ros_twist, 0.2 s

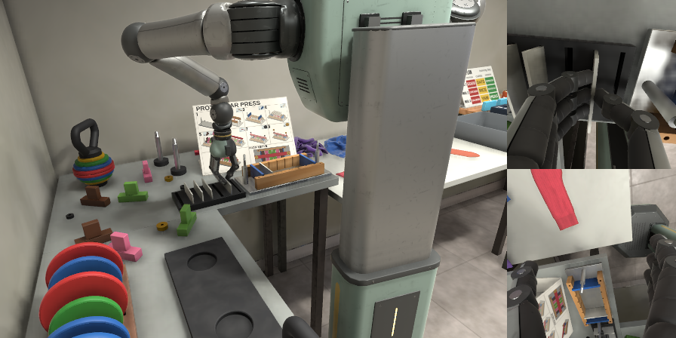R 454 -305 261, 1 0 -100, -100 -2 -1, 126, tips 0 -75 145, 23 74 147, 0 74 147, -23 74 147. L 429 271 59, -1 4 -100, 16 -99 -4, 0, tips 0 10 144, 23 -6 146, 0 -6 146, -23 -7 146. Base. Camera -644 432 548, 89 -22 -39, -26 -96 -4

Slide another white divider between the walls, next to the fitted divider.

right_twist: {linear: {x: 0.000, y: 0.000, z: 0.000}, angular: {x: 0.00, y: 0.00, z: 0.00}}
right_gripper: {position: 0.126}
right_thumb: {thumb_x: 0.000, thumb_y: 0.000, thumb_z: 0.000}
right_index: {index_x: 0.000, index_y: 0.000, index_z: 0.000}
right_middle: {middle_x: 0.000, middle_y: 0.000, middle_z: 0.000}
right_ring: {ring_x: 0.000, ring_y: 0.000, ring_z: 0.000}
left_twist: {linear: {x: 0.000, y: 0.000, z: 0.000}, angular: {x: 0.00, y: 0.00, z: 0.00}}
left_gripper: {position: 0.000}
left_thumb: {thumb_x: 0.000, thumb_y: -0.035, thumb_z: -0.031}
left_index: {index_x: 0.000, index_y: 0.020, index_z: -0.011}
left_middle: {middle_x: 0.000, middle_y: 0.027, middle_z: -0.013}
left_ring: {ring_x: 0.000, ring_y: 0.028, ring_z: -0.015}
cmd_vel: {linear: {x: 0.000, y: 0.000}, angular: {z: 0.00}}
